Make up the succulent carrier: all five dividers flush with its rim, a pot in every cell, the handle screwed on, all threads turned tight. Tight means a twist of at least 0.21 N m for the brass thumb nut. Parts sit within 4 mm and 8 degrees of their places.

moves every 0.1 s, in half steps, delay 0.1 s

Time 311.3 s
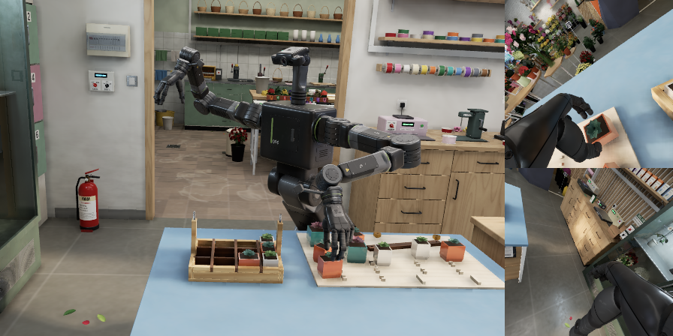C514 R417561750500600500429500429096t515488623i521606624m504606625r487607622l472604602e447568819 L567643561500600500477500597053t514487624i524420626m507419625r490460566l479461559e631575617

L500518500i500505500m500505500
Lt500496500i500506500m500505500
Lt500496500i500506500m500505500
Lt500501500i500503500m500505500
Lt500498499m500501499
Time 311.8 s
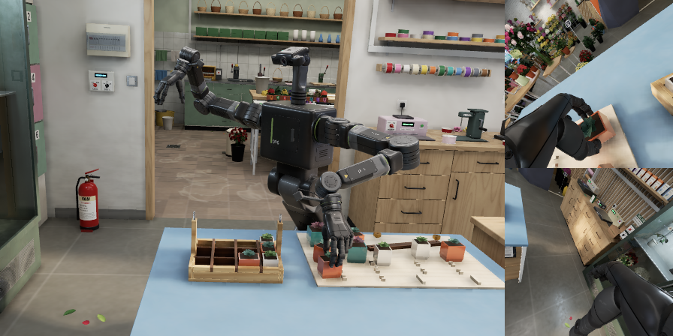C514 R417561750500600500429500429096t515488623i521606624m504606625r487607622l472604602e447568819 L567647561500600500477500597042t515483624i524426626m507426626r490460566l479461559e630576617

Lt501492499i499503499m500502499r500500498l500500498
Lr500500497
Lt501491499i499504499m500503499l500500497
Lt500492499r500500497
Lr500500497l501500498
L498488500l501499498
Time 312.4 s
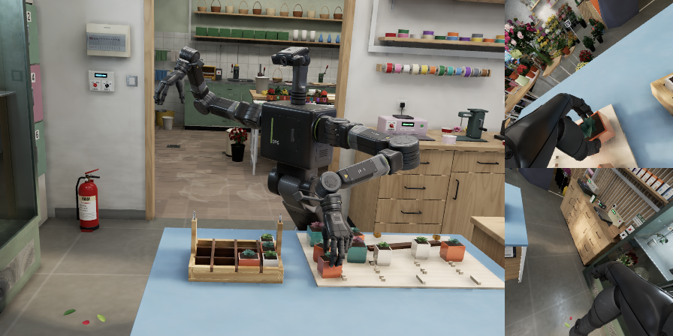C514 R417561749500600500429500429096t515488623i521606624m504606625r487607622l472604602e447568819 L567647561500600500477500597040t515482624i524427625m507426625r490460562l479461556e630576617

L498470500r500500497l500499498
L488444498
L472420496r500499498l500500498
L446414493500502500500e464478479
L420428492500504500500
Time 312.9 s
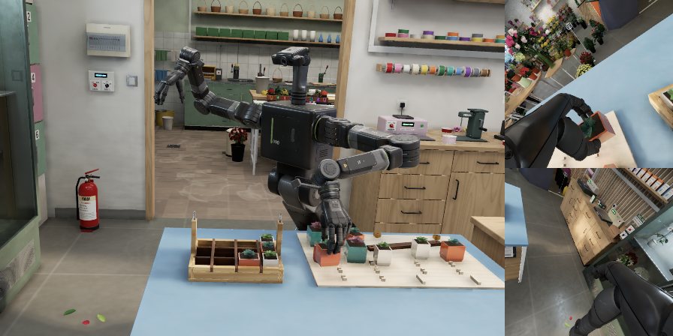C514 R417561749500600500429500429096t515488623i521606624m504606625r487607622l472604602e447568819 L563635560500600500477500597040t515482624i524427625m507426625r490460559l479460553e630575617

L401446489500504500500r499499499l500499499
L388466489500506500500
L386480489500508500500
L386488491500510500500
L387490497500510500500e401490483
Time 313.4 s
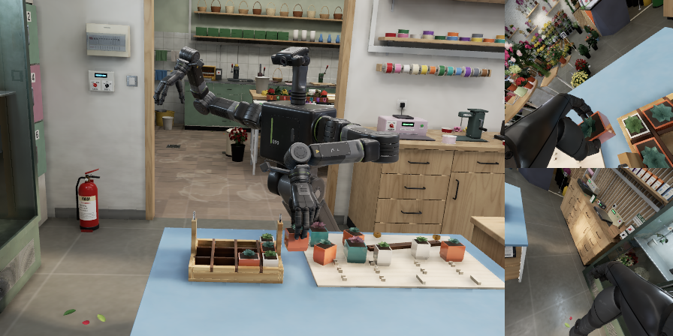C514 R416561749500600500429500429096t515488623i521606624m504606625r487607622l472604602e447568819 L537625557500600500482500598040t515482624i524427625m507426625r490458558l478459552e610571608

L386490507500510500500e399490489
L392490524498510502500e412488497
Re500500502 L405490548498510502500
L428490575500508502500
L459498598500508500500e476500501
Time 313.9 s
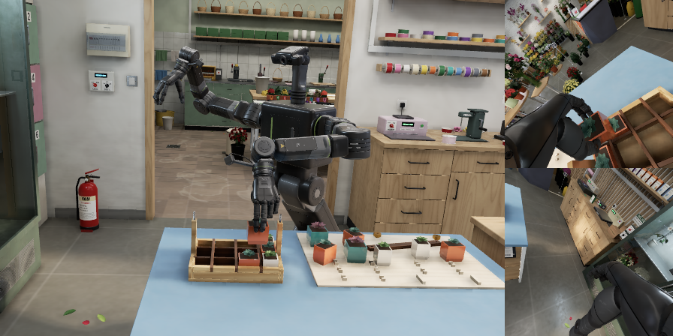C514 R416561749500600500429500429096t515488623i521606624m504606625r487607622l472604602e447568819 L510623563500600500491500600040t515482624i524427625m507426625r490458558l478459552e587568605

L478502604e492496501
L490522606500504500500e490504501
L495540582502504500500e488512500
L500552548
L502548518
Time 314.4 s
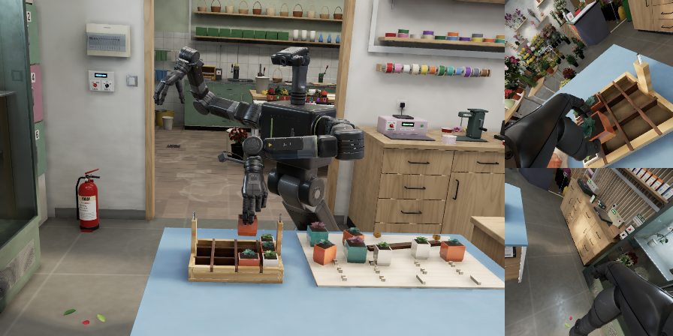C514 R416561750500600500429500429096t515488623i521606624m504606625r487607622l472604602e447568819 L504629586500600499496501600040t515482624i524427625m507426625r490458558l478459552e582570606

L501534504
L502516500
L502506500
hold
hold
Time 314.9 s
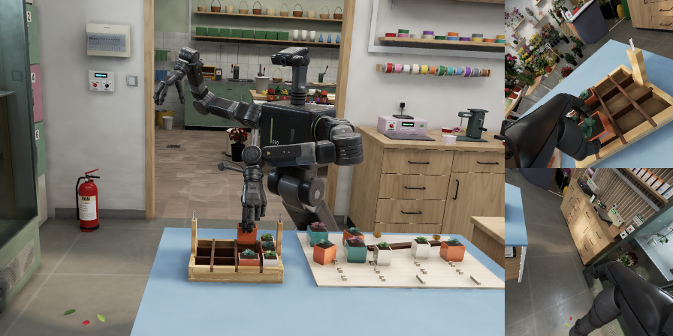C514 R416561750500600500429500429096t515488623i521606624m504606625r487607622l472604602e447568819 L504635588500600500496500600040t515482624i524427625m507426625r490458558l478459552e581573606

hold
hold
L504496499
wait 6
L504500499
L504504499500498500500
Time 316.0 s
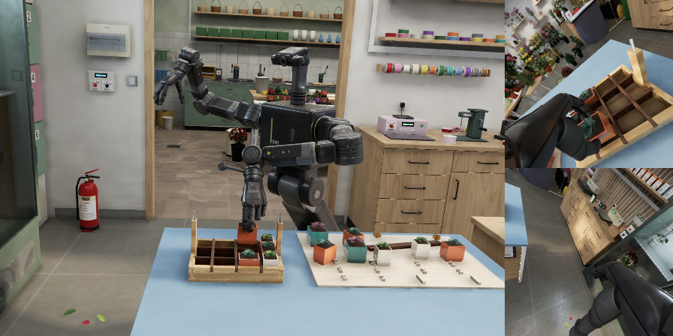C514 R416561750500600500429500429096t515488623i521606624m504606625r487607622l472604602e447568819 L504635588500600500496500600040t515482624i524427625m507426625r490458558l478459552e581573606

L504506501
L502508500500498500500
L502508500
L502508498
L502510498
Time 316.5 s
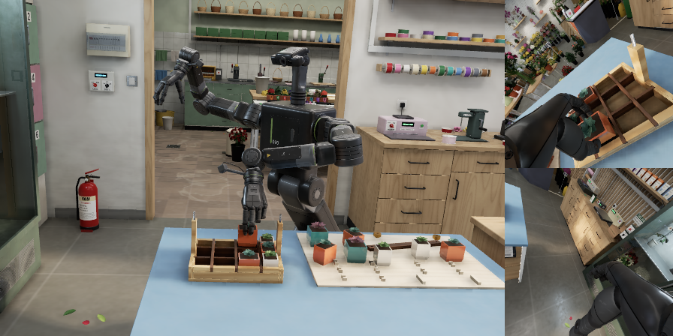C514 R416561750500600500429500429096t515488623i521606624m504606625r487607622l472604602e447568819 L504637588500600500494500600040t515482624i524427625m507426625r490458558l478459552e581574606

L502510500
L502510500
L502510500
L502510498
L502510500
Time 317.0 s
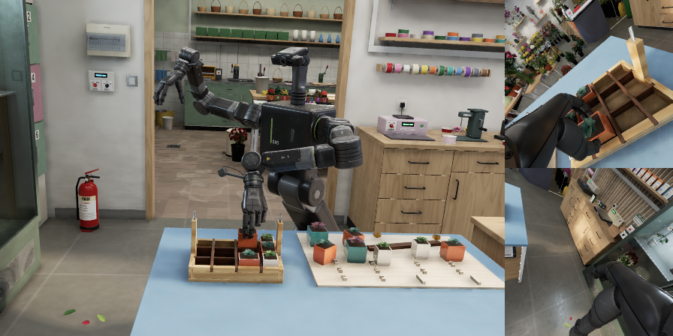C514 R416561750500600500429500429096t515488623i521606624m504606625r487607622l472604602e447568819 L505641588500600500494500600040t515482624i524427625m507426625r490458558l478459552e581576606

L502510500
L502510500
L502508498
L502508498
L502510500
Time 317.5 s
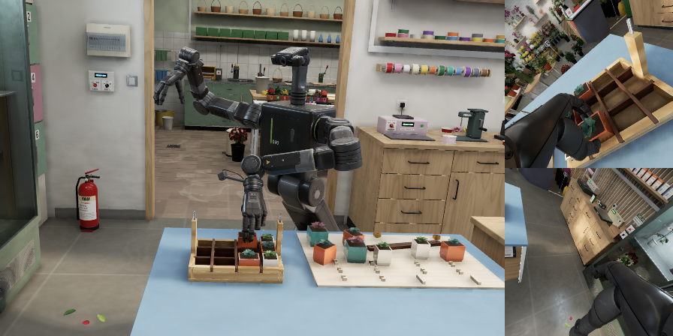C514 R416561750500600500429500429096t515488623i521606624m504606625r487607622l472604602e447568819 L505644588500600500494500600040t515482624i524427625m507426625r490458558l478459552e580577606

L502510500e494500501
L502510500e494500501
L502510500e500500500
L502508500
L502502498
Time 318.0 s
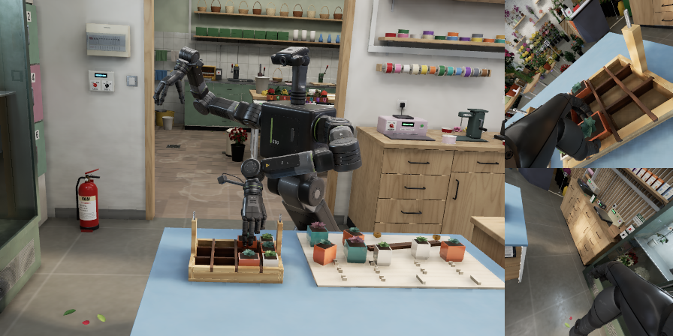C514 R416561750500600500429500429096t515488623i521606624m504606625r487607622l472604602e447568819 L505647588500600500494500600040t515482624i524427625m507426625r490458558l478459552e580578606

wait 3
L502502500t501494500i500503500m499503500r500499500
Lt500498500i500501500m500501500r500499500
L502502500t500501500i500499500m500499500r500501500
L502500500t500501500i500499500r500501500
L502482500t500502500i500498500m500498500
L506460503t500503500i500498500m500497500
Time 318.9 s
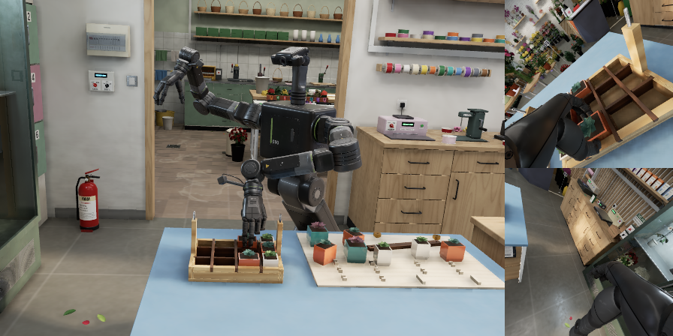C514 R416561750500600500429500429096t515488623i521606624m504606625r487607622l472604602e447568819 L505647588500600500494500600043t515483624i524425626m507425625r490459558l478459552e580578606

L524438513i500497500
L547432528502500500500t500501500m500498500r500500502l500500502
L571448542t500506500i500493500m500493500r500500504l501502503e563474498
L591470548t500510500i500489500m500489500r500501503l501502503e581484500
L604488540504502501500r500500502l500501502e596494506
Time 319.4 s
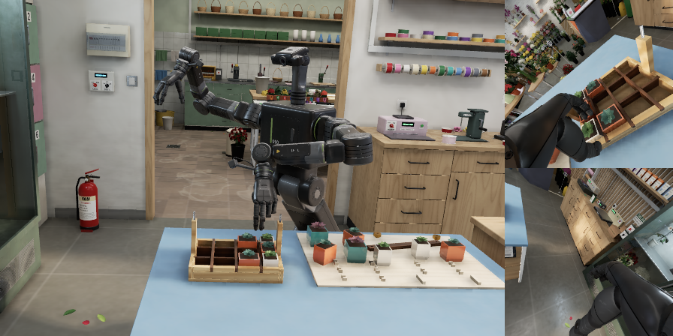C514 R416561750500600500429500429096t515488623i521606624m504606625r487607622l472604602e447568819 L515634594500600501494499600054t515488624i524419626m507419625r490459560l479460554e589573605

L612496525r500500502l500500502e609502514
L614496505506502499500r500500502l500500502e622502524
L616494495506504499500r500500502e626504537
L615494487506504499500r500500502l500500502e629508549
L615496483506504499500r500500502e627510561
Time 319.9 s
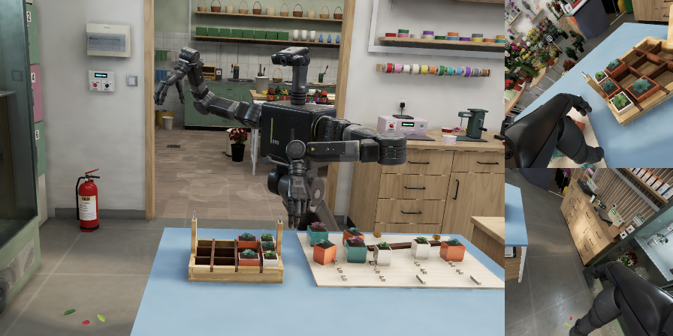C514 R416561750500600500429500429096t515488623i521606624m504606625r487607622l472604602e447568819 L543632599499600504497496600069t515495624i524412626m507411625r490459563l478461557e617572611

L614496477r500500502
L610494474504502501500l501500501
L611494472504502501500
L610496474504502499500
L610500474504502499500e577516593
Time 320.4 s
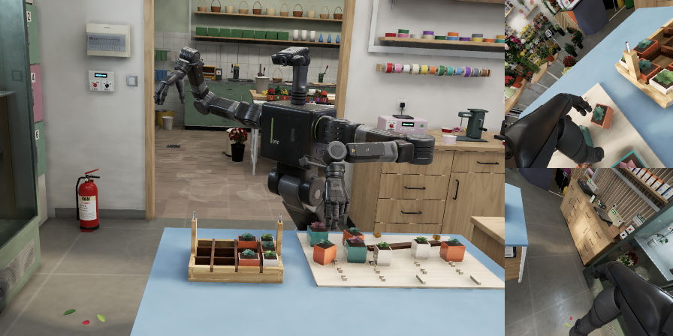C514 R417561750500600500429500429096t515488623i521606624m504606625r487607622l472604602e447568819 L572631594499600508499492600069t515495624i524412626m507411625r490459566l479461559e647575630

L602504475e564516585
L577516480e542512564
L550528486e525506540
L521530493
L504522497
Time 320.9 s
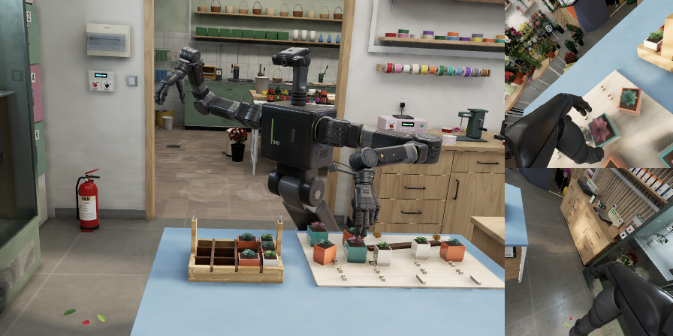C514 R417560750500600500429500429096t515488623i521606624m504606625r487607622l472604602e447568819 L592635590500600510500490600069t515495624i524412626m507411625r490459566l479461559e660578649

L498512498
hold
hold
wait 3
L496500499
L494500499
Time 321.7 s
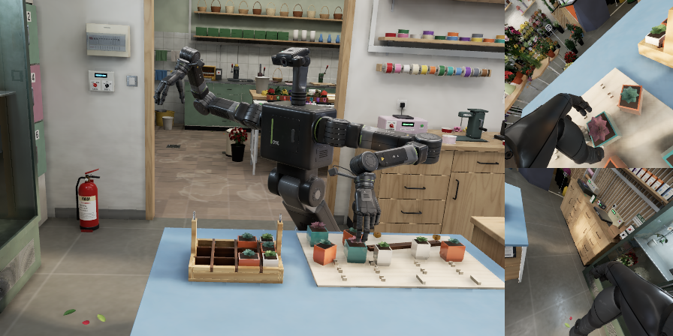C514 R417561750500600500429500429096t515488623i521606624m504606625r487607622l472604602e447568819 L593637590500600510500490600069t515495624i524412626m507411625r490459566l479461559e661578650

hold
hold
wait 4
L498510498
L498522498
L498534498500502500500
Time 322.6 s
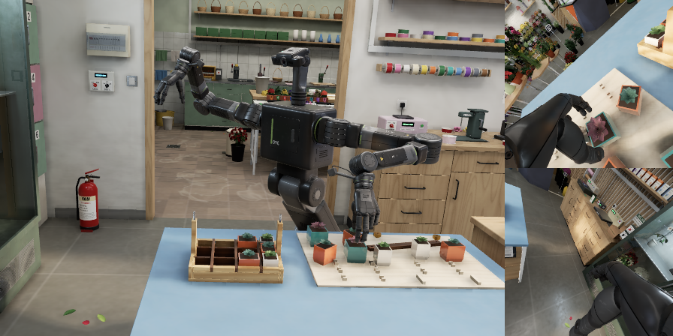C514 R417561750500600500429500429096t515488623i521606624m504606625r487607622l472604602e447568819 L592638590500600510500490600069t515495624i524412626m507411625r490459566l479461559e660578649

L498538498
L499532496
L498524498t500497500i500502500m500503500
L498516500t500495500i500504500m500505500
L498510500i500504500
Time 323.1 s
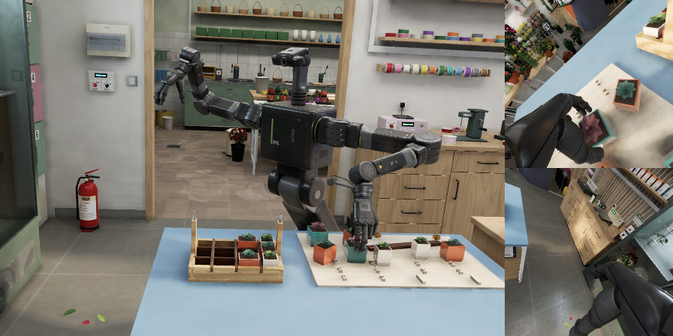C514 R417561750500600500429500429096t515488623i521606624m504606625r487607622l472604602e447568819 L592646589500600510501490600068t515495624i524412626m507412625r490459566l479461559e660577647

L498504498t500495500i500504500m500505500
Lt500495500i500505500m500505500
Lt501500500m500505500
Li500500499m500501500
Lt500495500i500501500m500502500
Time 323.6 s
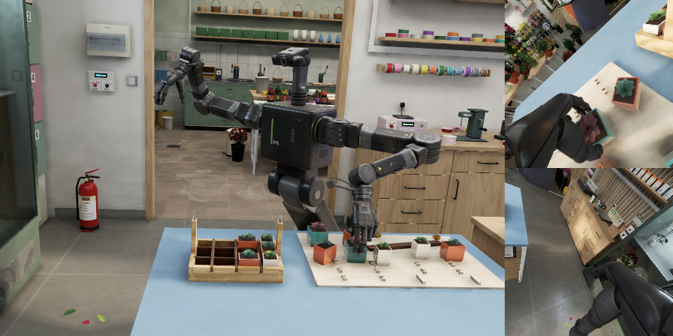C514 R417561750500600500429500429096t515488623i521606624m504606625r487607622l472604602e447568819 L592647589500600510501490600058t515491624i524418626m507418626r490459566l479461559e659577647

Lt500489500i500502500m500503499r500500497l500500498
Lt500487499i499504500m500504499
Li499505500m500505499r500500497l501500497
Lr500500497
L498490498i500506500l501499498
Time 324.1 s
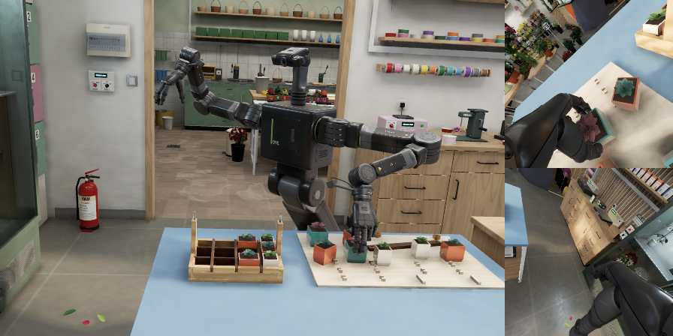C514 R417561750500600500429500429096t515488623i521606624m504606625r487607622l472604602e447568819 L592647589500600510501490600056t515489624i523418625m507418625r490460563l479461557e659577647

L498470500r500500497l500500498
L492442501l500500498e505506507
L483414504m499506499r500499497l500500498e502510502
L463404507500504500500
L440410512500512500500r500499497l500499498
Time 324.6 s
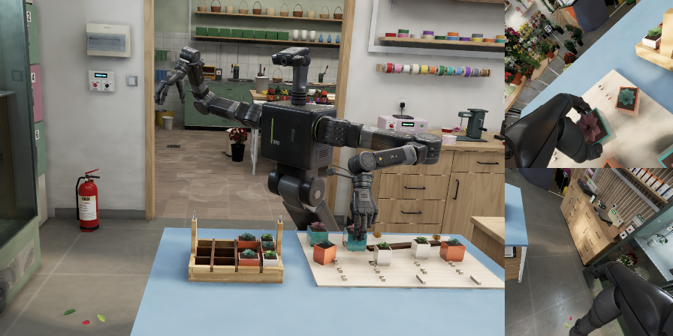C514 R417560750500600500429500429096t515488623i521606624m504606625r487607622l472604602e447568819 L590634590500600509501491600056t515489624i524418626m506418625r490459559l479460553e660578648

L417428517502520498500
L402448522502528498500
L400466523500534500500m500506499r499499499l500499499
L404480524500538500500
L412490523500540500500
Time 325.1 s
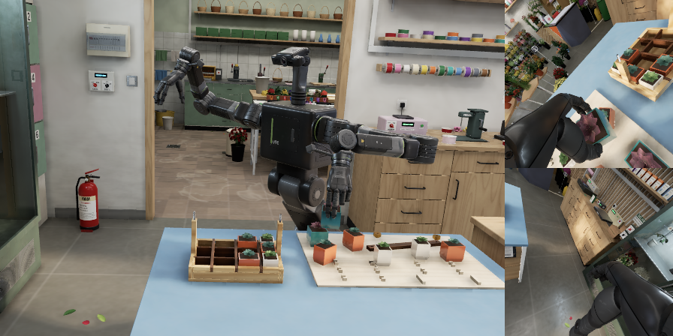C514 R417561749500600500429500429096t515488623i521606624m504606625r487607622l472604602e447568819 L568620595502600509523490597056t515489624i524418626m506418625r490458556l478459551e651576635

L421498518500540500500
L429500515500538502500
L434502514500538502500
L436500512500538500500
L438500510500538500500
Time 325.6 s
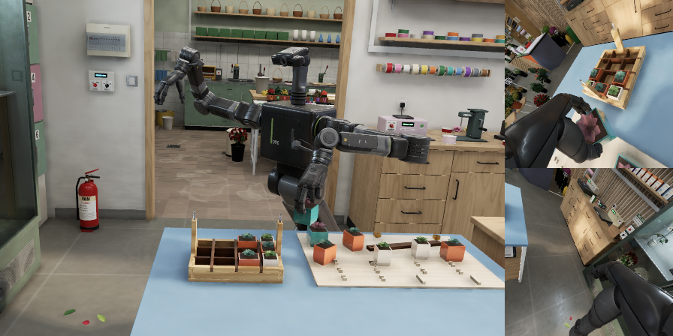C514 R417561750500600500429500429096t515488623i521606624m504606625r487607622l472604602e447568819 L549620599506600508555490583056t515489624i524418626m506418625r490458556l478458551e640574624

L440502508500538500500e463490473
L441502506502538500500e461490475
L439500502500540502500e457490474
L438502498500540502500e455494474
L437502492500538500500t499490499r500499500e449492473
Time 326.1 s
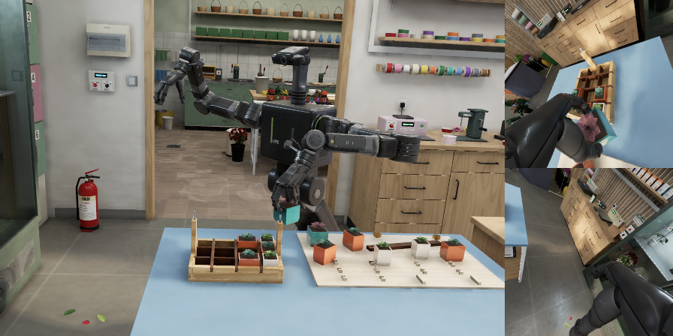C514 R417561750500600500429500429096t515488623i521606624m504606625r487607622l472604602e447568819 L534621600508600506580490559056t515489624i524418626m506418625r490458556l478458551e629572616

L435500486500538500500e445492475
L433500475500538500500
L432502463500538502500
L435504443500538502500
L440504422500538502500
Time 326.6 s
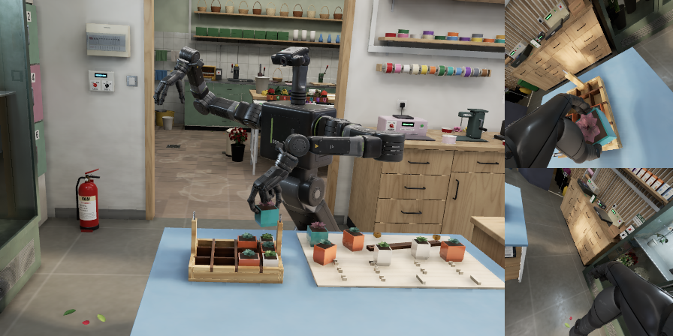C514 R416561750500600500429500429096t515488623i521606624m504606625r487607622l472604602e447568819 L517622594510599503595490529056t514489624i524418626m506418625r490457556l478458551e614570610

L447514410500534500500
L454530407498530500500
L467544425498520500500e434520493
L482552455498510502500t502489499e458520497
L494546481
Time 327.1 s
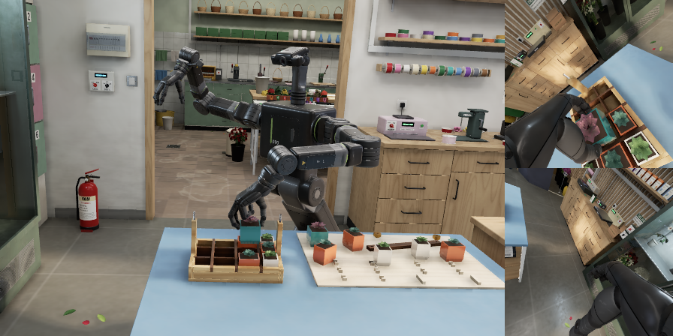C514 R416561749500600500429500429096t515488623i521606624m504606625r487607622l472604602e447568819 L505629573510599501599490505056t514489624i524418626m506418625r490457556l478458551e595574606

L501532494
L504514499
L504504501
hold
hold
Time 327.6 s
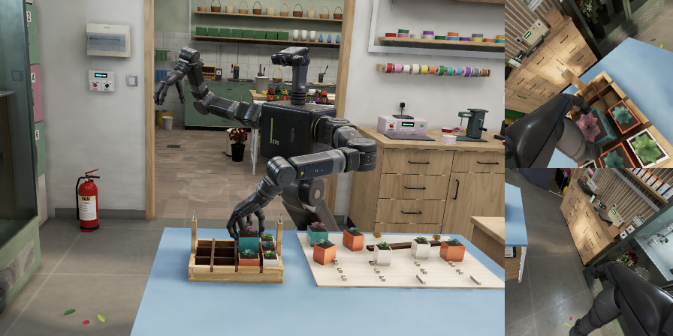C514 R416561749500600500429500429096t515488623i521606624m504606625r487607622l472604602e447568819 L505636572510600500599490505056t515489624i524418626m506418625r490457556l478458551e592577605

hold
hold
L504496501
hold
hold
L502496502
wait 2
Lt500490499
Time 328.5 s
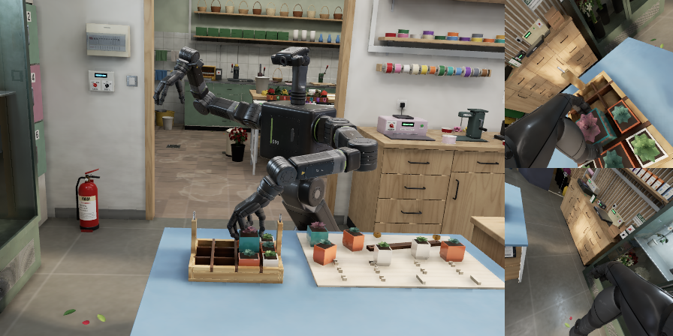C514 R416561749500600500429500429096t515488623i521606624m504606625r487607622l472604602e447568819 L505636572510600500599490505056t515489624i524418626m506418625r490457556l478458551e593577605

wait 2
L500498500
L498500500502500498500
L496502501
L496504501502500498500
L498506502
L500506500500502498500
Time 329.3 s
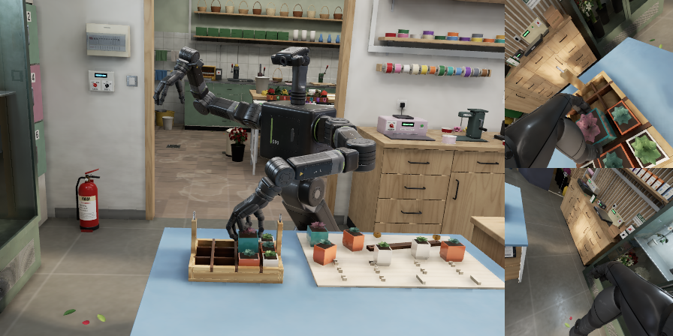C514 R416561749500600500429500429096t515488623i521606624m504606625r487607622l472604602e447568819 L504637572511599501599489505056t515489624i524418626m506418625r490457556l478458551e591577605

L502508500
L502508500500500500500
L502510500
L502510500
L502510500
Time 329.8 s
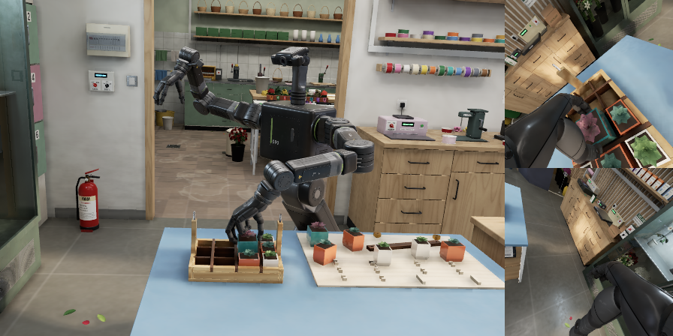C514 R416561749500600500429500429096t515488623i521606624m504606625r487607622l472604602e447568819 L504639572512599502599488504056t514489624i524418626m506418625r490457556l478458551e591579605

L502508500
L502508500
L502508500
L502508500
L502508500
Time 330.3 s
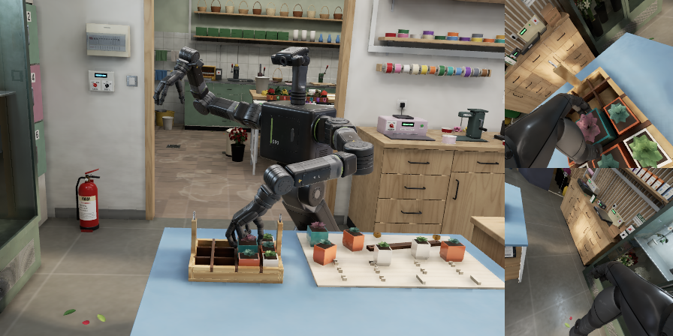C514 R416561749500600500429500429096t515488623i521606624m504606625r487607622l472604602e447568819 L504642572512599502599488504056t514489624i524418626m506418625r490457556l478458551e590580605

L502508500
L502510500
L502510500
L502508500
L504506501
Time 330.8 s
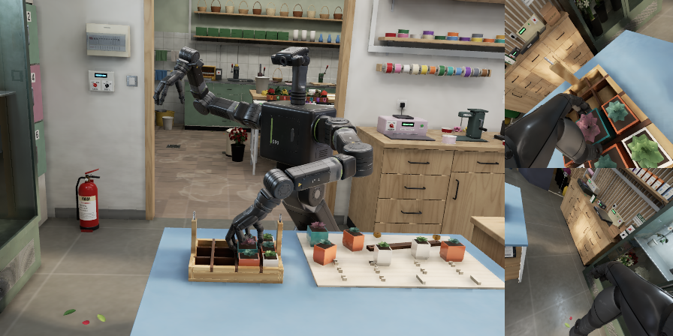C514 R416561749500600500429500429096t515488623i521606624m504606625r487607622l472604602e447568819 L504646572512599502599488504056t515489624i524418626m506418625r490457556l478458551e590582606

hold
L502500500
hold
hold
L500500502t500495500i500503500m500503500
L498500502t501500500i500500501m500500501
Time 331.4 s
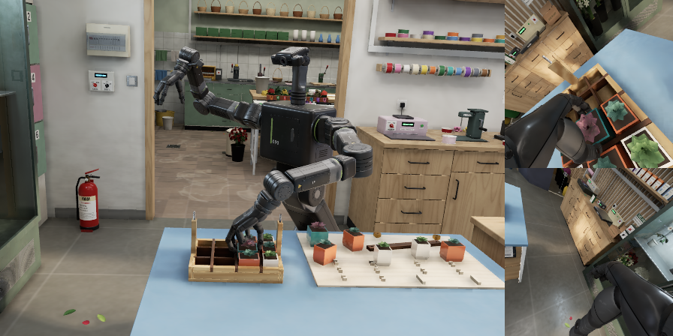C514 R416561749500600500429500429096t515488623i521606624m504606625r487607622l472604602e447568819 L504647572512599502599488504056t514489624i524418626m506418625r490457556l478458551e590582606

Lt500501500i500499500m500499500
L500496500t500501500i500498500m500498500
L502480500t500502500i500497499m500497499
L502456500t500503500i500497500m500497500e506476499
L508426503t500503500i500497500m500497500e514462498
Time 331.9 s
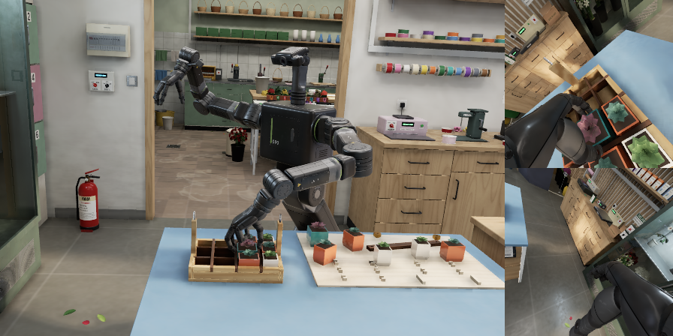C514 R416561749500600500429500429096t515488623i521606624m504606625r487607622l472604602e447568819 L504644572512599502599488504061t514492624i524416626m506416625r490457556l478458551e590582606

L517406506r500501502l501502502e526456499
L534400517t501500501r500502506l501503503
L553408525t501502501i500498500m500498500r500501505l500502505
L576432536r500501503l500501504
L593458542t500501500r500500502
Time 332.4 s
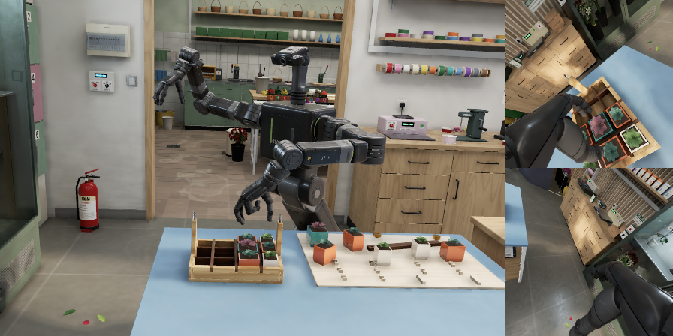C514 R416561749500600500429500429096t515488623i521606624m504606625r487607622l472604602e447568819 L512622576511599501599489504067t515495625i524413626m506413626r490459561l478461555e599572606

L603482546502498502500r500500502l501500502
L605498544r500500502l501500502
L608508538r500500502
L611510531502500500500r500500502l500500502
L612508523502500502500
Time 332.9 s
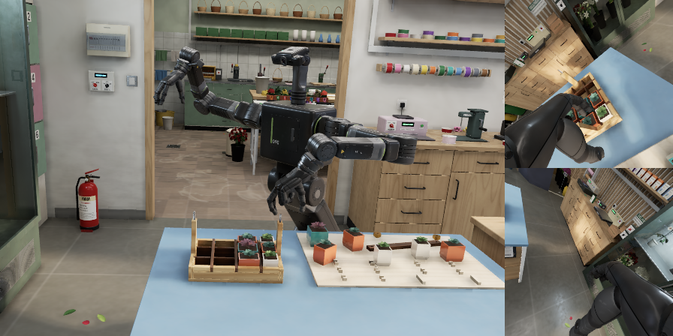C514 R417561750500600500429500429096t515488623i521606624m504606625r487607622l472604602e447568819 L538620588510600501599490505069t515495625i524412626m506412626r490459564l479461558e626573614

L613508519r500501501
L613508515500498502500r500501501
L613510513500498502500e579510573
L614510511502498502500e574514578
L614508509502498502500e566516579
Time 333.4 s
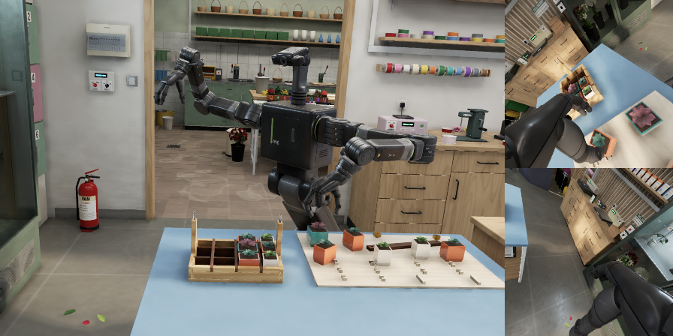C514 R417561750500600500429500429096t515488623i521606624m504606625r487607622l472604602e447568819 L567622593507600501600493506069t515495625i524412626m506412626r490460566l478461560e649574632

L614506505e556512580
L612510505500500502500e546512577
L611510502500498502500e539514572
L611508502502498502500
L613508501502498502500
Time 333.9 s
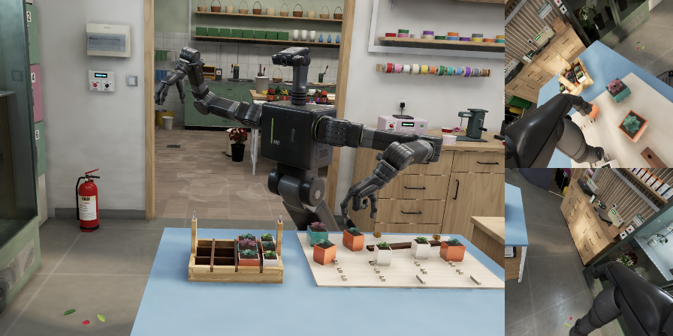C514 R417560750500600500429500429096t515488623i521606624m504606625r487607622l472604602e447568819 L596624595505600501600495508069t515495625i524412626m506412626r490460566l478461560e663578653

L613508501500498502500
L613508501
L611508500500500502500
L613508499
L611508498500498502500e505512527
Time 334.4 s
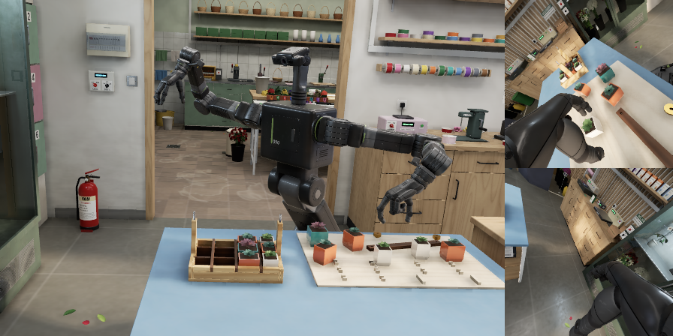C514 R417561750500600500429500429096t515488623i521606624m504606625r487607622l472604602e447568819 L626627596502600501600498509069t515495625i524412626m506412626r490460566l478461560e667580667

L611508500
L613508501
L613508501
L611508500500500500500
L607512500
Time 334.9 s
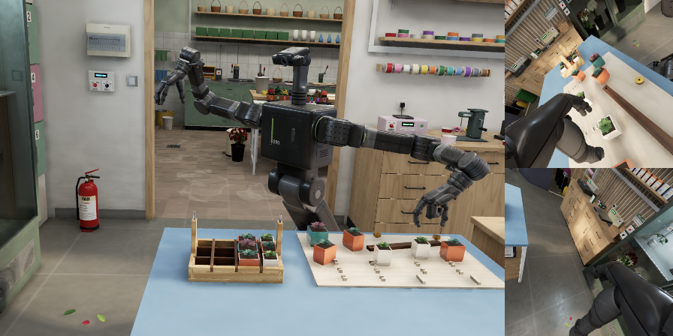C514 R417560750500600500429500429096t515488623i521606624m504606625r487607622l472604602e447568819 L655629597500600500599500510069t515495625i524412626m506412626r490460566l478461560e668582671

L601518499
L575526498
L549532498
L522530499
L506522499
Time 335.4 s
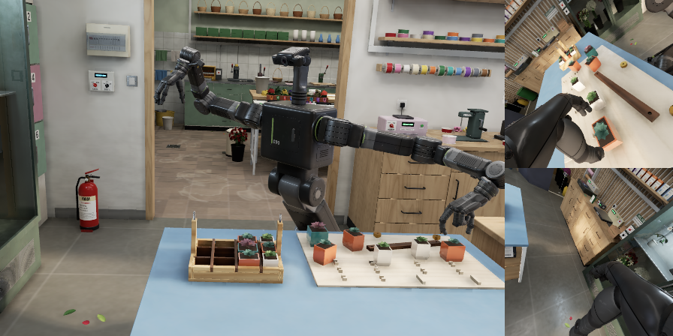C514 R417560749500600500429500429096t515488623i521606624m504606625r487607622l472604602e447568819 L675636598500600500599500510069t515495625i524412626m506412626r490460566l478461560e666582664

hold
L498502500500498500500
L496498499
hold
hold
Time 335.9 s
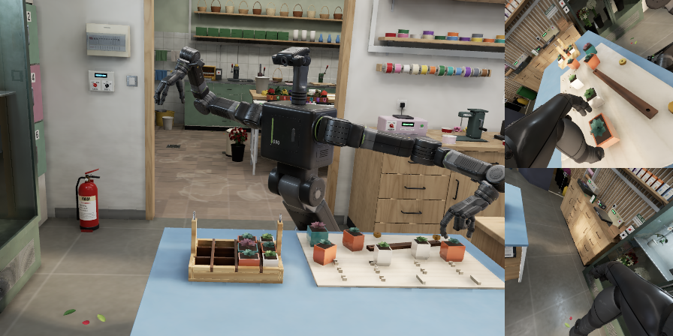C514 R417560750500600500429500429096t515488623i521606624m504606625r487607622l472604602e447568819 L676638598500600500599500511069t515495625i524412626m506412626r490460566l478461560e666583663

hold
hold
L494498499
hold
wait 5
L496514497
